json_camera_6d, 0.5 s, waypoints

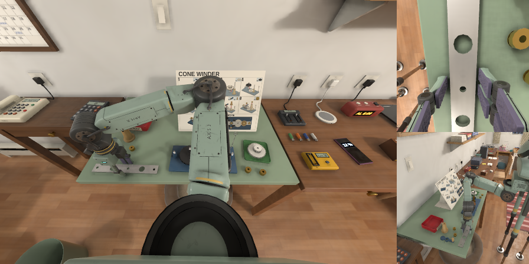R -315 149 562, 0 66 75, 3 -75 66, 46. Base. Head 1 49. Camera 542, 0 -66 -75
{"arm": {"position": [-0.315, 0.149, 0.562], "rotation": [-0.999, -0.025, 0.021, 0.033, -0.753, 0.657], "gripper": 0.046}, "base": [0.000, 0.000, 0.000], "head": [0.015, 0.854]}

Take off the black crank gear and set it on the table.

{"arm": {"position": [-0.311, 0.138, 0.551], "rotation": [-0.999, -0.025, 0.021, 0.033, -0.754, 0.657], "gripper": 0.051}, "base": [0.000, 0.000, 0.000], "head": [0.013, 0.854]}
